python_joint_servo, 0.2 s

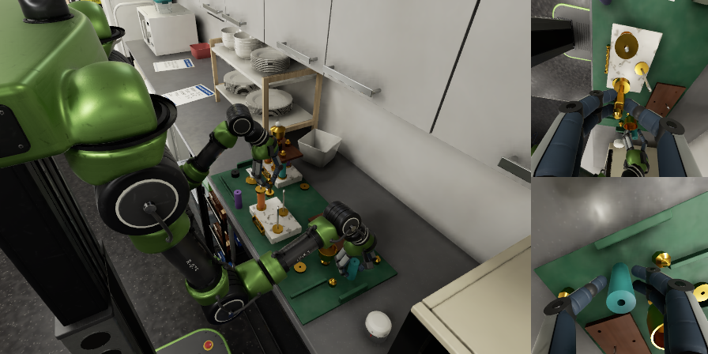R joints -2 8 100 -13 -70 -161, 578 -230 1048, 0 0 -100, -95 30 0, 34, tips 0 -26 146, 12 25 147, -12 25 147. L joints -15 3 134 -2 -96 -156, 459 85 1203, -1 -25 -97, 100 7 -3, 7, tips 0 12 144, 12 -12 147, -12 -13 146. Torso joints 827. Base. Camera 82 -623 1856, 36 70 -62, 89 -46 -1
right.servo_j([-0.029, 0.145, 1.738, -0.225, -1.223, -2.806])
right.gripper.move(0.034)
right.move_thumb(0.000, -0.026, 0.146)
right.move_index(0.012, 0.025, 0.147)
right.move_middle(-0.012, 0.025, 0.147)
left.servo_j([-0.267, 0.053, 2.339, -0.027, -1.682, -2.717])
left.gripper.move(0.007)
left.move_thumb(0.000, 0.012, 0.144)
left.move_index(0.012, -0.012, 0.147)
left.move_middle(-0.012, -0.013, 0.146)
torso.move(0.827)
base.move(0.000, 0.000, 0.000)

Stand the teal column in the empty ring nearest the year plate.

right.servo_j([-0.029, 0.146, 1.736, -0.225, -1.223, -2.805])
left.servo_j([-0.251, -0.056, 2.249, 0.038, -1.487, -2.777])
left.gripper.move(0.000)
left.move_thumb(0.000, -0.015, 0.129)
left.move_index(0.012, 0.014, 0.134)
left.move_middle(-0.012, 0.011, 0.134)
